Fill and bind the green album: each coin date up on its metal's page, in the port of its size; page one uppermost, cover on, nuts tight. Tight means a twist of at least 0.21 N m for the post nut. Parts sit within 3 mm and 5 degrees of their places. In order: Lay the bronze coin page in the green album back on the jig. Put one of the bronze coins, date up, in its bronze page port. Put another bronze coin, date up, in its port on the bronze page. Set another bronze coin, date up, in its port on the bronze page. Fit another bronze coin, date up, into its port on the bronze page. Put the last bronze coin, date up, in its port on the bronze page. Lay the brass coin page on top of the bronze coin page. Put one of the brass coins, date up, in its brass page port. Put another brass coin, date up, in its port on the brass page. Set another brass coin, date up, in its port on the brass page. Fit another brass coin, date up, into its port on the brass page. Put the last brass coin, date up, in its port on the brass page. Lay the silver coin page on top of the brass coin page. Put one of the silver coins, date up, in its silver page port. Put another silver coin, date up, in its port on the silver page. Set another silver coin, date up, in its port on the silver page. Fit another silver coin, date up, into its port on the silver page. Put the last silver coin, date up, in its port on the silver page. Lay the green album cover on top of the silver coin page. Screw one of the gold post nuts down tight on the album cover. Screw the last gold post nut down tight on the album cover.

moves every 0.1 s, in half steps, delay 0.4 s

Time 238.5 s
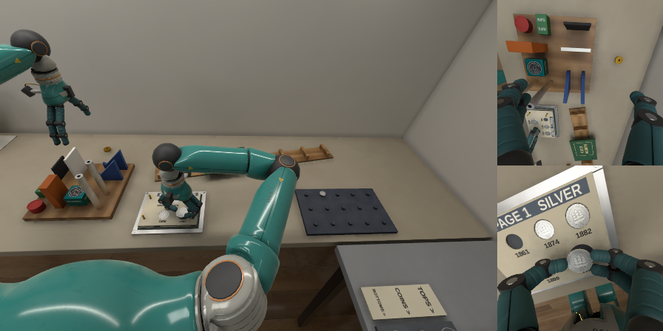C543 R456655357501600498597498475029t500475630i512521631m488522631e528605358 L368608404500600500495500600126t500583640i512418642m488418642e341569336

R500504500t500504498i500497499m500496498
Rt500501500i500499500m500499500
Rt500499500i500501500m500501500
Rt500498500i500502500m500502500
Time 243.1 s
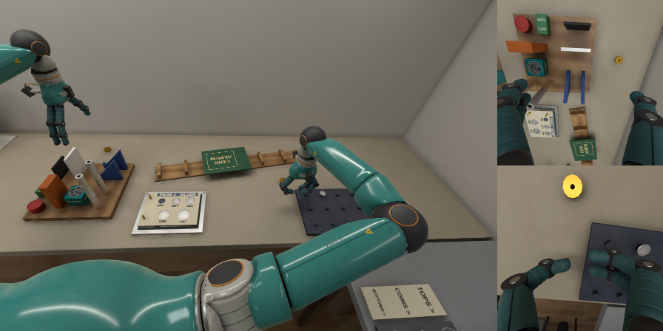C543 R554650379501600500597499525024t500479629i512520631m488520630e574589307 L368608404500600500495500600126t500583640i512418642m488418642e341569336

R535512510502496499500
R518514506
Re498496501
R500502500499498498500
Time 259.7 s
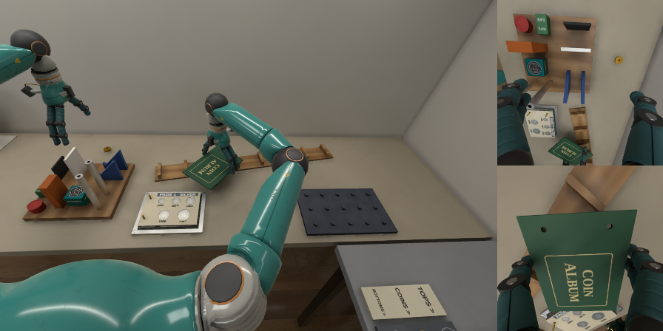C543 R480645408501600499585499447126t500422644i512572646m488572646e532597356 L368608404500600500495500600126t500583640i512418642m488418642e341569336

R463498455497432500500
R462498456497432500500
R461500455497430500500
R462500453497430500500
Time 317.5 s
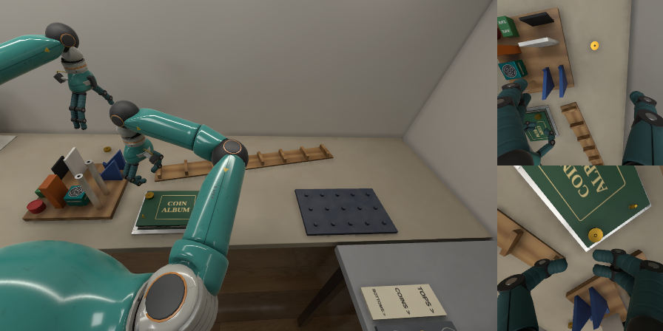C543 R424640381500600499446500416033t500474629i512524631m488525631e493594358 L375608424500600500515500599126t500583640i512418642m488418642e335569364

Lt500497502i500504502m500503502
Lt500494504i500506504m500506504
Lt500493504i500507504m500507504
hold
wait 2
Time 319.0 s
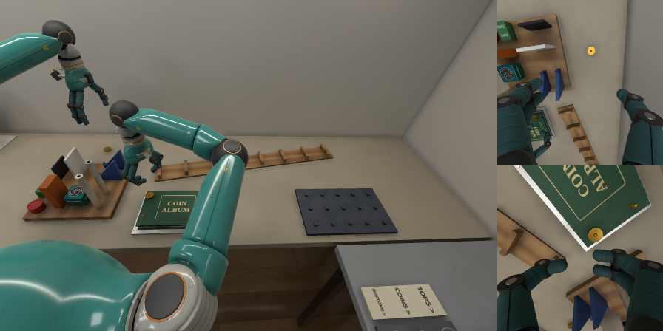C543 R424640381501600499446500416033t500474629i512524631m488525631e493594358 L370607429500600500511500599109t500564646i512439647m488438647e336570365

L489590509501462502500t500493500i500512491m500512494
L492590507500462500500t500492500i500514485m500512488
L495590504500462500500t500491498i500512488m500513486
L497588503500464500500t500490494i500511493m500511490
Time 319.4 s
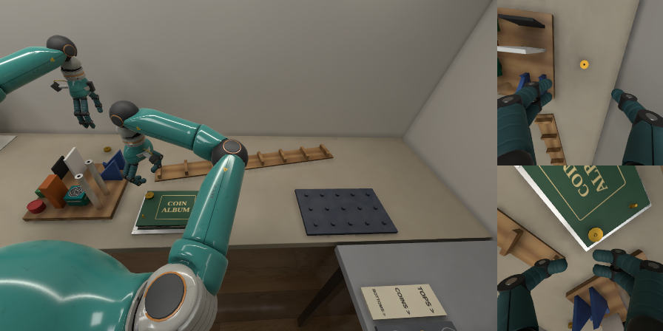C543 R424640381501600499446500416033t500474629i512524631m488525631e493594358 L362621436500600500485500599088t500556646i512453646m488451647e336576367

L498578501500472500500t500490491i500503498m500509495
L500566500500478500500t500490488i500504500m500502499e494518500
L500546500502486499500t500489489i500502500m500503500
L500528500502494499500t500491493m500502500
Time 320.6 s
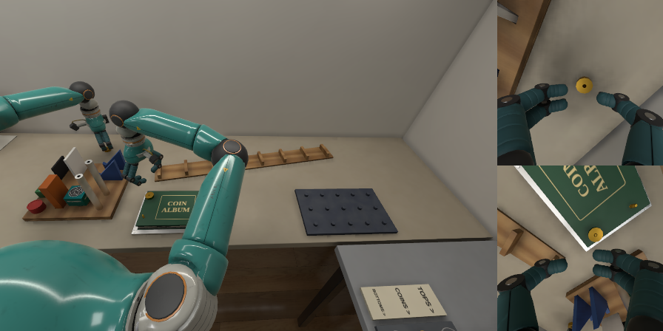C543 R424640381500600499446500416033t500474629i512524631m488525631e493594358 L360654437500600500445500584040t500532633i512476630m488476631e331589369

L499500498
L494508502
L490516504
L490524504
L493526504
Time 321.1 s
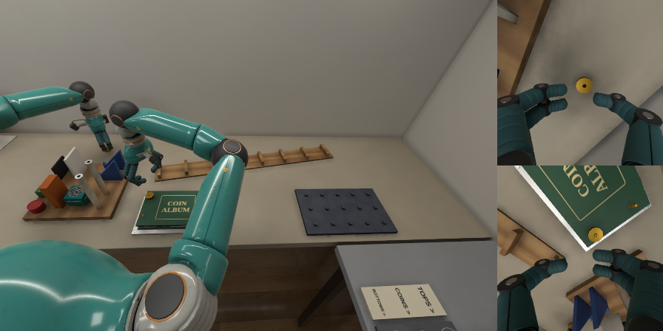C543 R424640381500600499446500416033t500474629i512524631m488525631e493594358 L360654437500600500445500584034t500526630i512475631m488475631e331589369

L497526503
L500522500t500496500i500504500m500505500
L500516500t500490500i500510500
L500508500i500507500m500505500
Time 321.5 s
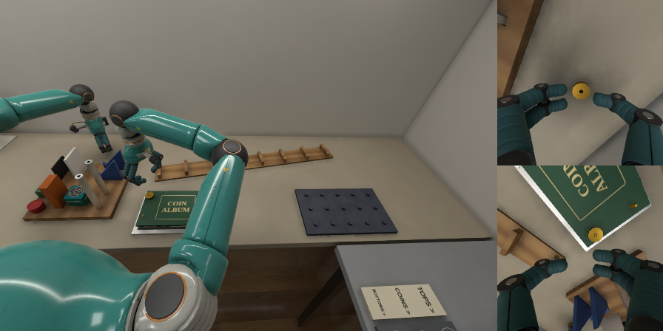C543 R424640381500600499446500416033t500474629i512524631m488525631e493594358 L359658438500600500445500584034t500526630i512475631m488475631e330590369

Lt500498500i500505500m500505500
Lt500505500i500500499m500505500
Lt500502499i500502499m500501499
Lt500498497i500503498m500501498
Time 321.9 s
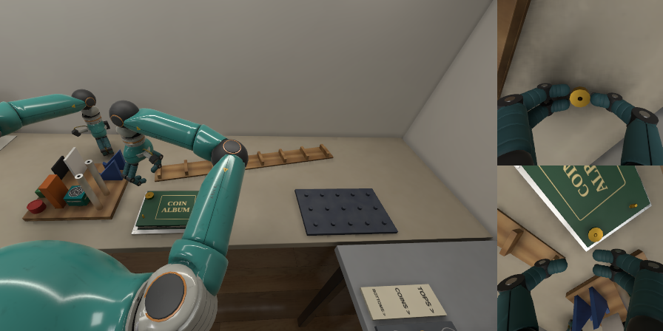C543 R424640381501600499446500416033t500474629i512524631m488525631e493594358 L358662438500600500445500584023t500520630i512481631m488479631e330593370

Lt500498498i500502499
Lt500498499i500503499m500502499
Lt500498500i500503500
Lt500497500m500503500
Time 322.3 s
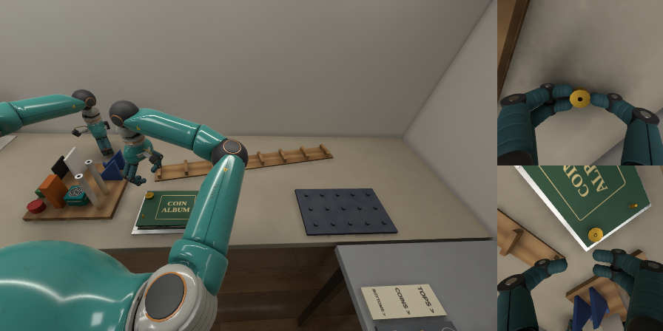C543 R424640381500600499446500416033t500474629i512524631m488525631e493594358 L358662438500600500445500584022t500521630i512483630m488482631e330593370

R500498500 L500498500i500503499
R500490500 L500490500t500496499i500504499m500503499
R504480502 L500476500m500504498
R526482509e520482493 L502456499t500496498i500505498
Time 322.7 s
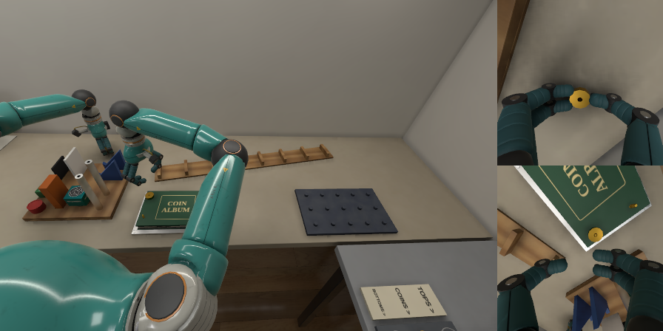C543 R424640381500600499446500416033t500474629i512524631m488525631e493594358 L358662438500600500445500584020t500520629i512484630m488483630e330593370

R553488518e544476486 L505436496500502500500
R576494527e562480480 L514416488500504500500
R591498532 L522408476500506500500
R601498534 L535408461500506500500t500496499
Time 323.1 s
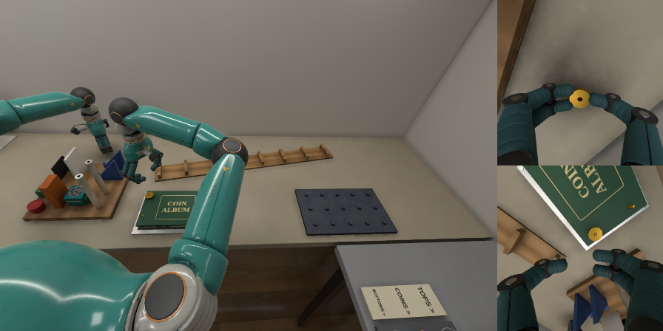C543 R425638381500600499447499416033t500474629i512524631m488525631e493593358 L358658438500600500445500584019t500520629i512484631m488483630e330592370

R602500535 L548422448
R604500537 L558442436500504500500t500495498i500506497m500505498
R604500537 L567460428499506498500
R602500535 L571476423497508500500
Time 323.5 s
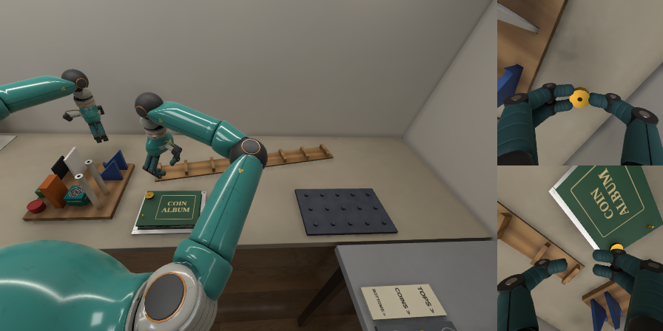C543 R442636387500600499447500416033t500474629i512524631m488525631e505590354 L362640435500600501448500585019t500520629i512484631m488483630e329584367

R602500535 L572488421497506500500e499478490
R602500535 L574496420500506500500e503478492
R601500537 L574498420500506500500e510482496
R602504535 L574500420499508498500e517484501
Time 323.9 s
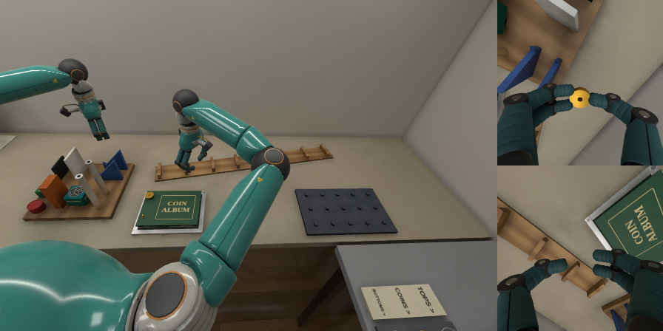C543 R464636395500600499446499416033t500474629i512524631m488525631e518591348 L375629420500600501451500587019t500520629i512484631m488483630e327576363

R601506537 L574500420499508498500
R597510535503500500500 L574498420499506498500
R589516532 L574500420497506500500
R571524523 L574500420499506498500
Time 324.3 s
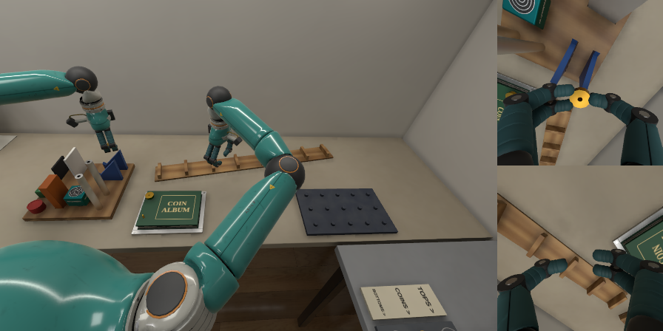C543 R486637402500600499447499415033t500474629i512524631m488525631e526592343 L390628403499600501456499590019t500520629i512484631m488483630e327572362

R550530518 L574500420500506500500
R528528510 L574502420500506500500
R510524505 L574508420499506498500e563478506
L572518421499506498500
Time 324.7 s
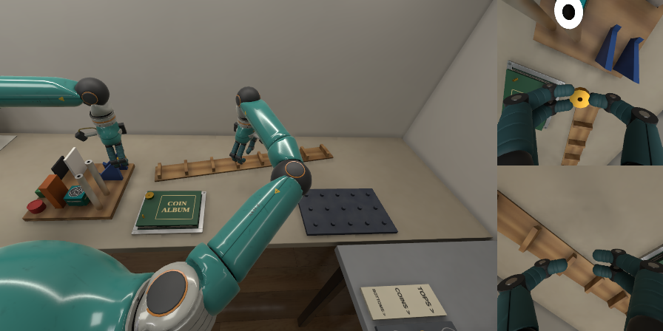C543 R506639409500600500447500416033t500474629i512524631m488525631e529593340 L406628386500600500460500592019t500520629i512484631m488483630e334568363

R498504501500500500500 L568530425499506498500
R500500500 L558546436500506500500
L548560448500504500500
L529564467499504498500
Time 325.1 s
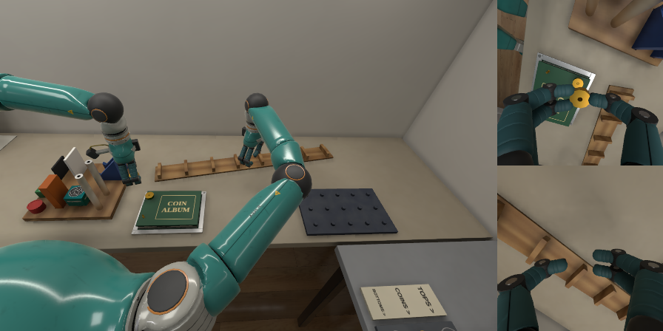C543 R512645411500600500446500416033t500474629i512524631m488525631e530596340 L422630368500600500464500593019t500520629i512484631m488483630e346564365

L517558483
L505544493
L502528499500502500500
L500512500
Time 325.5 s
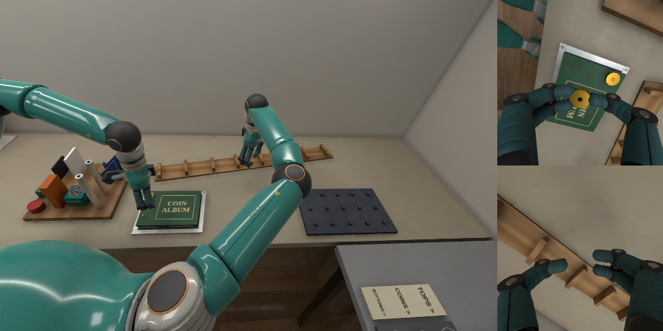C543 R512645411500600500446500416033t500474629i512524631m488525631e530596340 L433640355500600501468499595019t500520629i512484631m488483630e360565367

hold
hold
hold
hold
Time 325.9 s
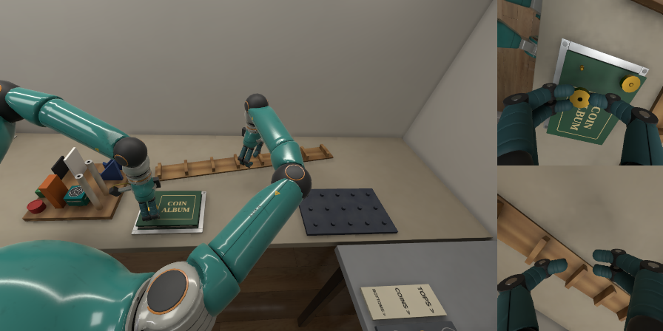C543 R511645411500600500446500416033t500474629i512524631m488525631e530596340 L435649354500600500469500595019t500520629i512484631m488483630e364569369

L487502498
L475502493
L467502489
L465502490
L472504492
L483506496t500495499i500507496
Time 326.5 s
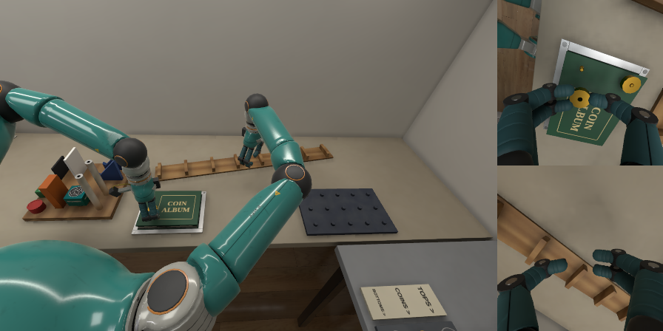C543 R512645411500600500446500416033t500474629i512524631m488525631e530596340 L434649354500600500469500595019t500520629i512484631m488483630e364569369

L493504498
L499504498
hold
hold
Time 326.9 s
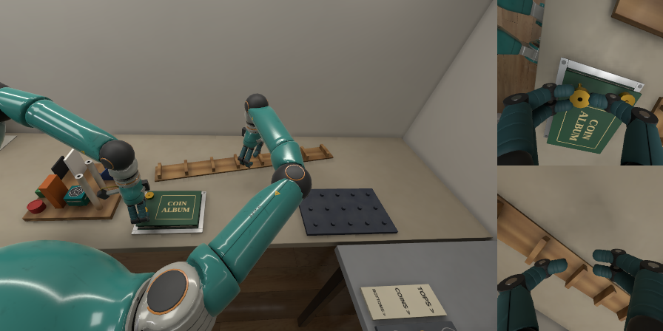C543 R511645411500600500446500416033t500474629i512524631m488525631e530596340 L427649352500600500469500595019t500520629i512484631m488483630e357569369

hold
L500500500
L500502500
L500506500
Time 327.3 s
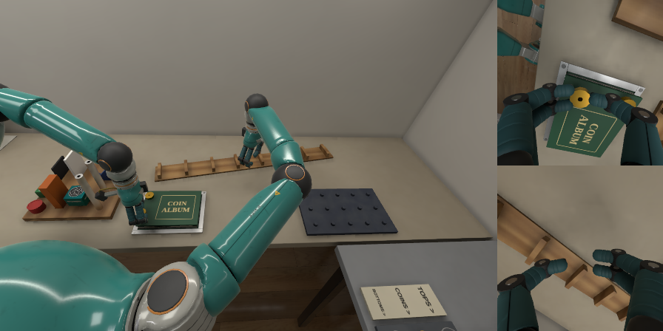C543 R511645411500600500446500416033t500474629i512524631m488525631e530596340 L426650352500600500469500595019t500520630i512485630m488484630e357570369

L500506500
L500506500
L498506501
hold
L500502500
L500504500
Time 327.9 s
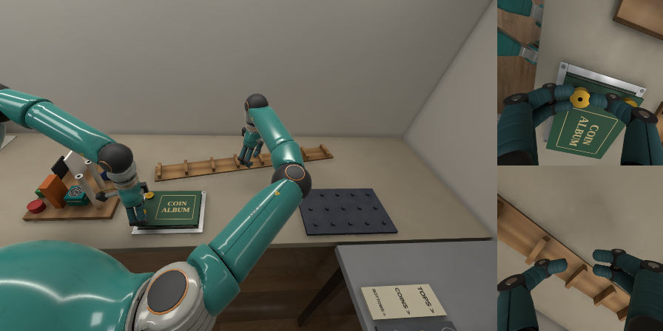C543 R511645411500600500446500416033t500474629i512524631m488525631e530596340 L426651352500600500469500595019t500520630i512485630m488484630e357570369

hold
L498504501
L498506501
L498506501
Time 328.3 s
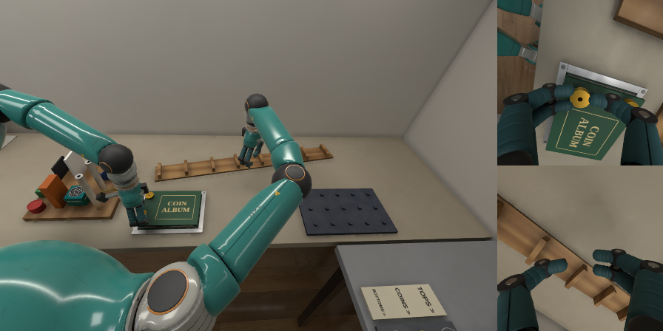C543 R512645411500600500446500416033t500474629i512524631m488525631e530596340 L426652352500600500469500595019t500520630i512485630m488483630e357570370

L500506500
hold
hold
L498502501499542498500
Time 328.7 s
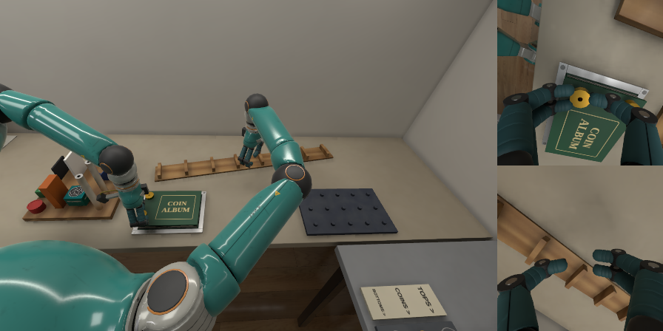C543 R512645411500600500446500416033t500474629i512524631m488525631e530596340 L426653352500600500469500595019t500520630i512485630m488483630e357571370

L498502501497586500500
L498502501500606500500
L501502502500608500500e498516507
L501502502499608498500
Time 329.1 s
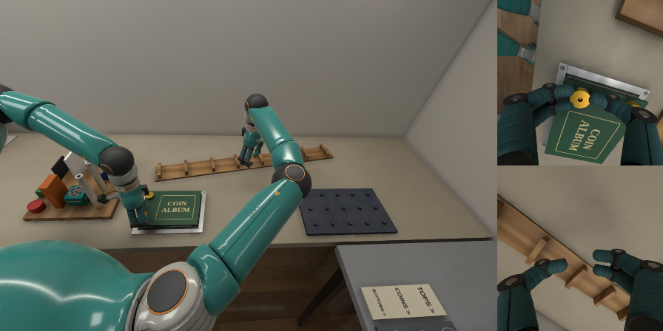C543 R511645411500600500446500416033t500474629i512524631m488525631e530596340 L426654351500600500469500595019t500520630i512485630m488484630e358571370

L501502502499608498500
L501502502500608497500e497518505
L500502500500606497500
L500502500499608498500
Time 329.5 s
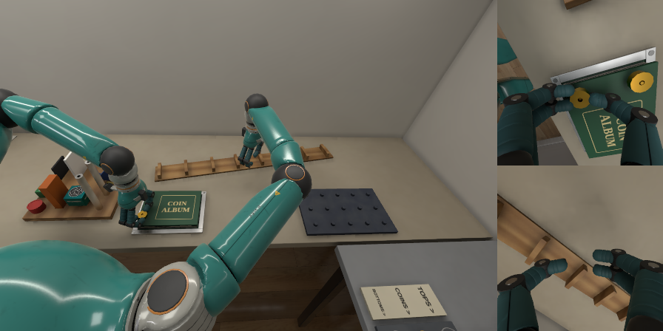C543 R511645411500600500446500416033t500474629i512524631m488525631e530596340 L426654352500600499538501593019t500520630i512485630m488484630e357576372

L500502500500608500500e501514504
L502502499500608500500
L502502499499608498500
L502502499499608498500
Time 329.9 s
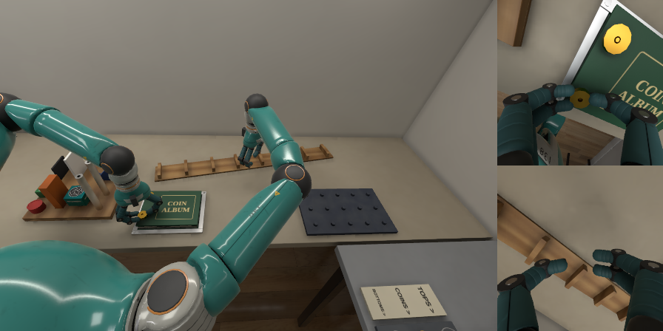C543 R511645411500600500446500416033t500474629i512524631m488525631e530596340 L426654352500600499592500539019t500520630i512485630m488484630e356579373

L500502500500606497500e495516504
L500500500499606498500
L499500498499608498500t500494497e501512502
L499502498500608500500t500495498i500505498m500503500
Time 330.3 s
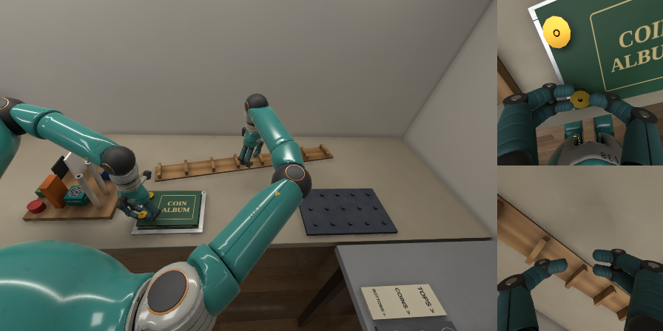C543 R511645411500600500446500416033t500474629i512524631m488525631e530596340 L426654352500600499592500461018t500520630i512485630m488484630e356583374

L499502498502608499500m500503499
L499500498499608498500t500494498i500505497e497512503
L499502498499608498500t500494497i500506497m500504498
L499502498499606498500
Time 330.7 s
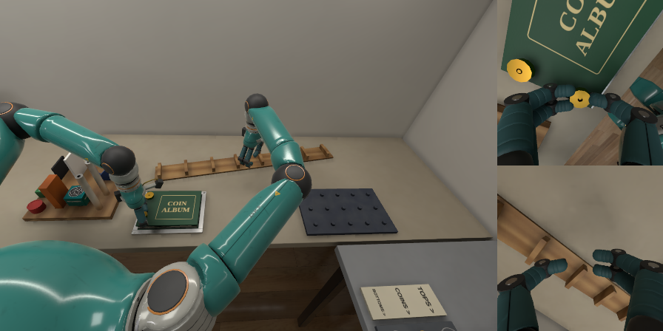C543 R512645411500600500446500416033t500474629i512524631m488525631e530596340 L427654352500600499538499407018t500520630i512486630m488484630e356586375

L499502498502606499500e497512503
L499502498502608499500
L499500498500608500500
L500500500499608498500e498510501
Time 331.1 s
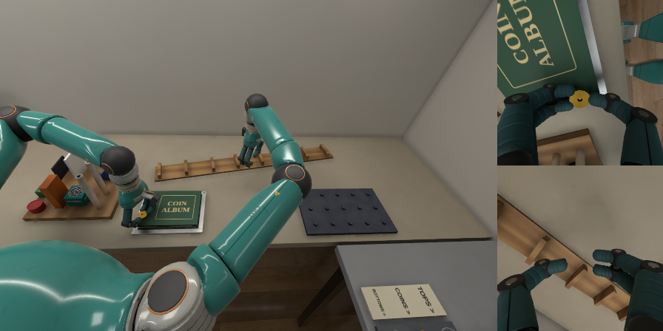C543 R512645411500600500446500416033t500474629i512524631m488525631e530596340 L427654352500600499461499408018t500519630i512485630m488484630e356589375

L500502500499602498500t500496498i500504498m500503499
L500500500500566500500t500499500i500502500m500501500
L500500500500528500500t500501500i500499500m500499500
Lt500502500i500498500m500498500
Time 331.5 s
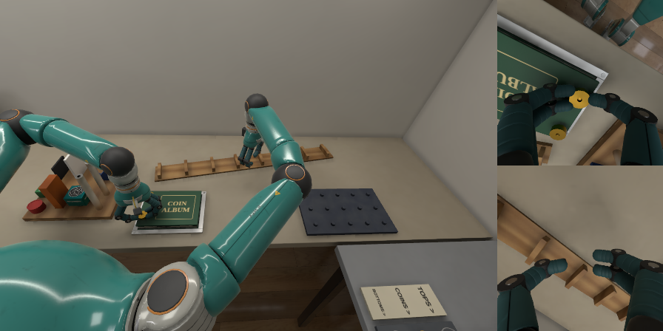C543 R512645411500600500446500416033t500474629i512524631m488525631e530596340 L426654351500600500407500463018t500519629i512485630m488484630e356592376

Lt500503500i500497500m500496500
Lt500504500i500496500m500496500
Lt500504500i500493500m500494500
Lt500502500m500496500
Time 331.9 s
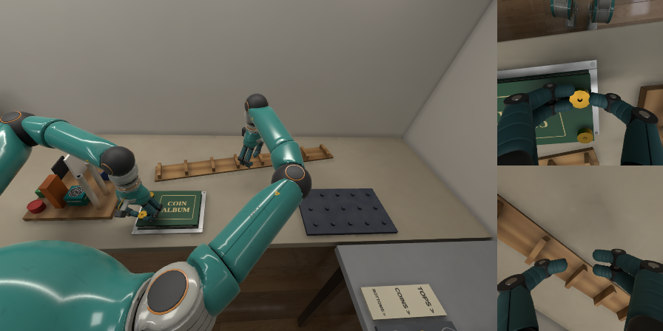C543 R511645411500600500446500416033t500474629i512524631m488525631e530596340 L426654351500600499401500512019t500520630i512485630m488483630e355594376

L500500500
L500500500500492500500
L500498500500454500500
L500496503501414502500e499486498
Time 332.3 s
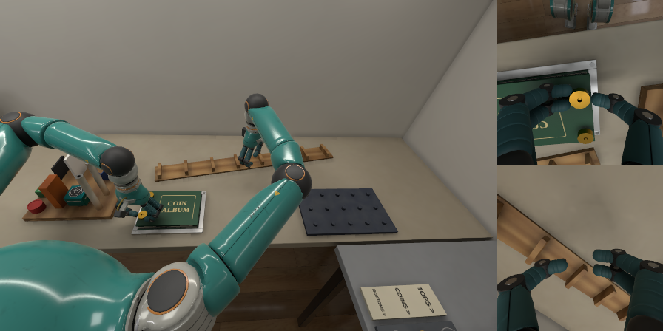C543 R511645411500600500446500416033t500474629i512524631m488525631e530596340 L426654351500600499401500512028t500524630i512480630m488479630e355594376

L500496503501394502500
L500498500500390500500e500480497
L499500498498388501500
L500500500498388501500
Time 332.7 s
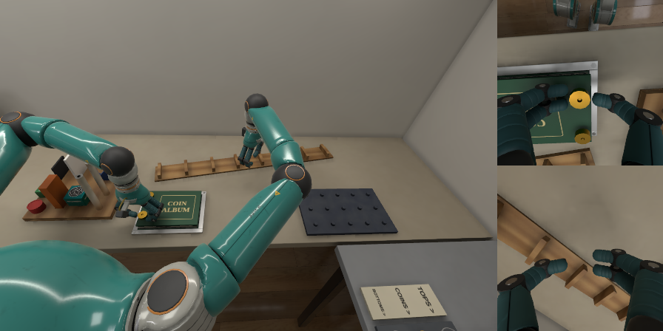C543 R511645411500600500446500416033t500474629i512524631m488525631e530596340 L426654351500600499400500498032t500525630i512476630m488476630e355594376

L501500502501390502500
L500500500501390502500e500484497
L500500500500388500500
L500500500500388500500e499482496
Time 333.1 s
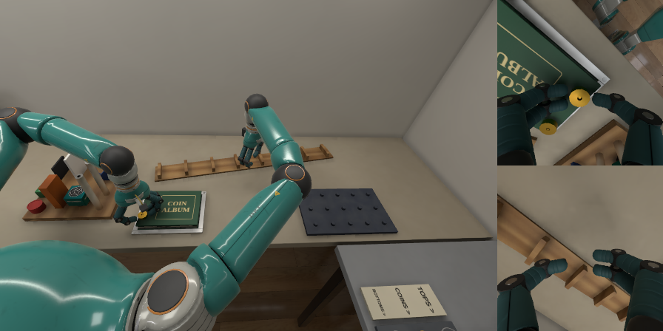C543 R511645411500600500446500416033t500474629i512524631m488525631e530596340 L426653351500600499431500427032t500525630i512476630m488476630e355590376

L500500500500390500500
L500498500501390502500
L499500498500388503500e502480496
L500500500498388501500
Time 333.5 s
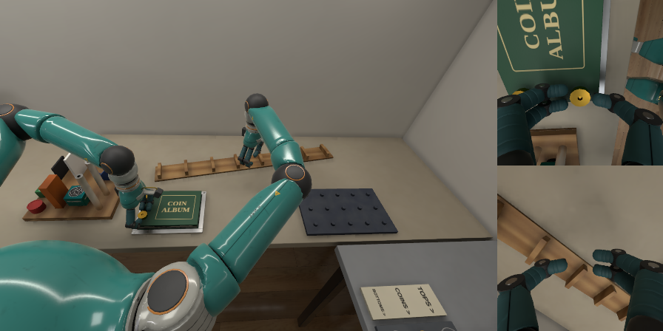C543 R512645411500600500446500416033t500474629i512524631m488525631e530596340 L426653352500600499506499400032t500525630i512476630m488476630e355587375

L501500502500390500500
L500500500501390502500
L500500500501388502500e503480495
L500500500500388500500
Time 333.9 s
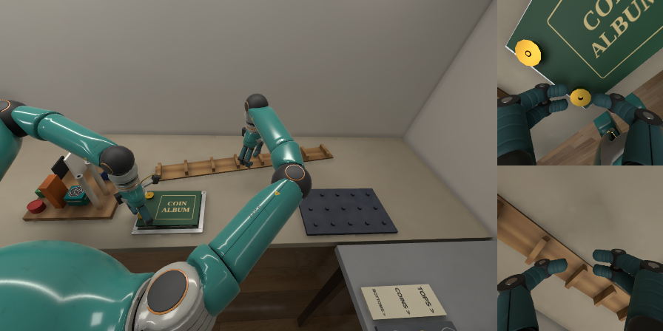C543 R511645411500600500446500416033t500474629i512524631m488525631e530596340 L426653352500600499577500436032t500525630i512476630m488476630e356584374

L500500500500390500500e503476492
L500500500498390501500
L500500500500388503500
L500500500501388502500
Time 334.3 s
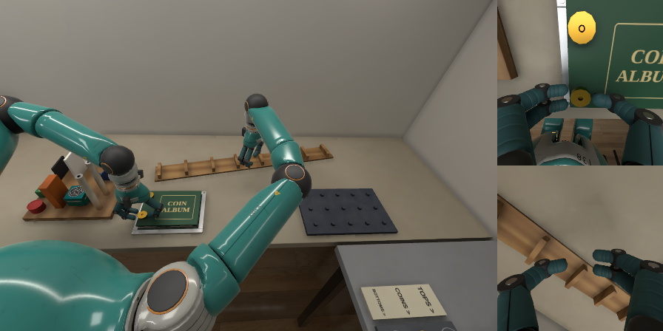C543 R511645411500600500446500416033t500474629i512524631m488525631e530596340 L426653352500600500599500512032t500525630i512476630m488476630e356580373

L500500500500390500500e503480492
L500500500500390500500t500494500i500504501m500504501
L500500500500388500500t500493500
L500500500500388500500i500505500m500505500e506476489
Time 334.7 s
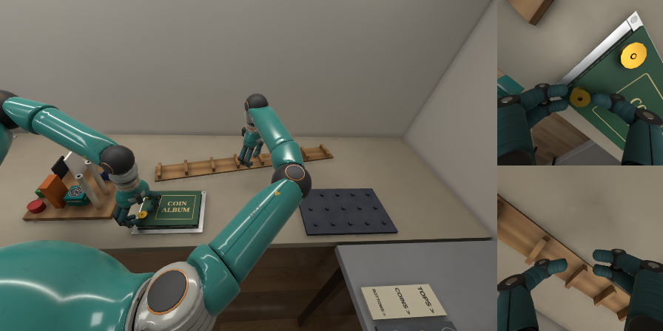C543 R511645411500600500446500416033t500474629i512524631m488525631e530596340 L426653352500600499559501581032t500525630i512476630m488476630e357576372

L499500498498390501500t500502500i500505500m500505500
L500500497498406501500i500505500m500505500
L500500500500480500500t500500498i500501499m500501499
L500500500500562500500t500496497i500501498m500502498
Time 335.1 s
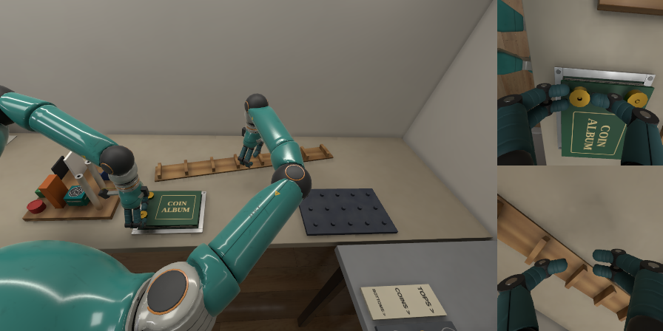C543 R511645411500600500446500416033t500474629i512524631m488525631e530596340 L426653352501600500482500598025t500521630i512479631m488479631e357572370

L500500500500602500500i500501498e497518508
L500500500500612500500t500498499
L500500500502612499500t500499500i500500501m500501499
L500500500500612497500t500498500i500501500e495520507
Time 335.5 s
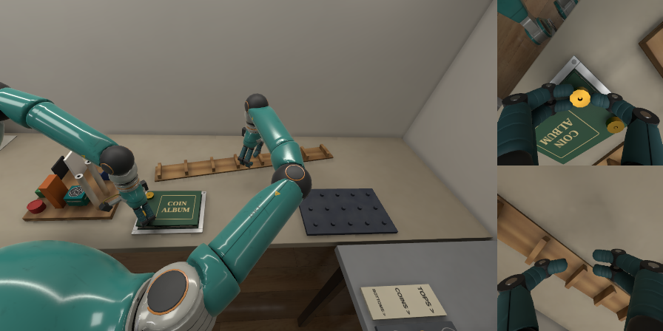C543 R512645411500600500446500416033t500474629i512524631m488525631e530596340 L426653351501600499433501575022t500522630i512483631m488483631e358569369

L500500500499612498500m500502499
L500500500500612500500t500497499
L500500500500612500500e498518507
L500500500500612500500t500496499i500503499m500504499
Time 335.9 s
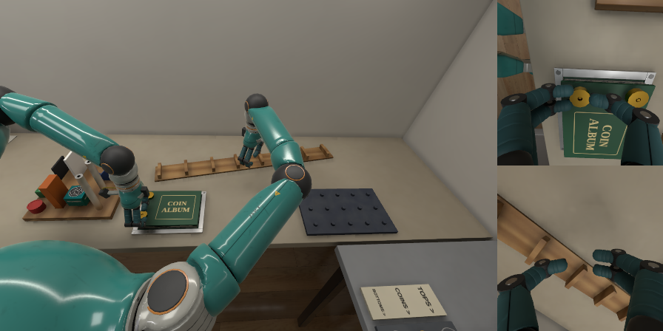C543 R511645411500600500446500416033t500474629i512524631m488525631e530596340 L426653352500600500505500600021t500520628i512483629m488483630e357574371

L500500497499612498500
L499502498500612497500t500496499e498518504
L499502498500612497500t500495498i500503499m500504499
L499502498500612500500t500494498i500504499m500505499
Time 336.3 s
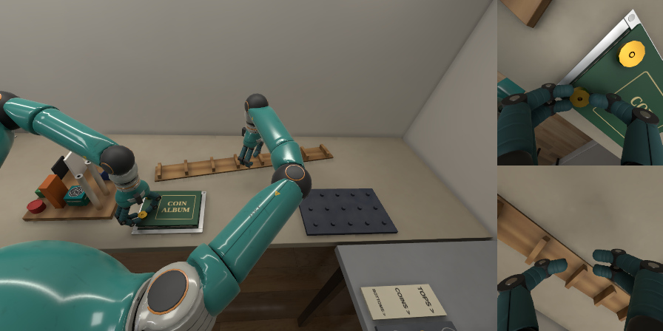C543 R511645411500600500446500416033t500474629i512524631m488525631e530596340 L426653352500600499577500564020t500520629i512484630m488482630e356578372

L499502498500612500500i500504498m500505498e501516504
L499502498500612500500
L499502498499614498500
L499502498499614498500e500514503
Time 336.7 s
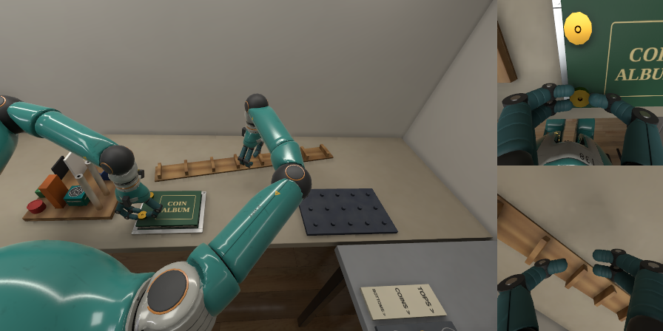C543 R512645411500600500446500416033t500474629i512524631m488525631e530596340 L426653352501600499599499487020t500520629i512484630m488483630e356581374

L497502500500612497500
L497502500502612499500
L497502500500612500500
L497502500500612500500e500514503
